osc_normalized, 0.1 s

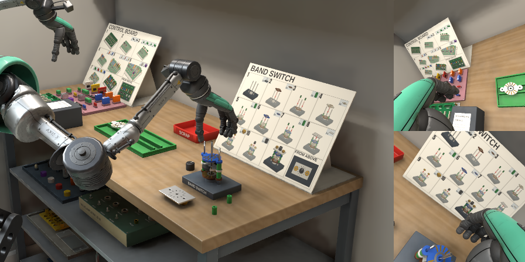R 336 -646 998, 0 0 -100, 87 -49 0, 61, tips 15 9 124, 21 86 126, 4 85 125, -12 86 122, -27 88 109. L 506 -67 1127, 0 0 -100, -100 0 0, 96, tips 15 12 123, 21 -106 124, 4 -106 125, -13 -107 122, -28 -104 102. Base. Camera -989 -1151 1525, 87 36 -34, 39 -92 1

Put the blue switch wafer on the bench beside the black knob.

[-0.009, 0.001, -0.058, 0.000, 0.000, 0.000, -0.28, 0.000, 0.000, 0.000, 0.000, 0.000, 0.000, 0.000, 0.000, 0.000, 0.000, 0.000, 0.000, 0.000, 0.000, 0.000, 0.000, 0.000, 0.000, 0.000, 0.000, 0.000, -1.00, 0.000, 0.000, 0.000, 0.000, 0.000, 0.000, 0.000, 0.000, 0.000, 0.000, 0.000, 0.000, 0.000, 0.000, 0.000, 0.000, 0.000, 0.000]
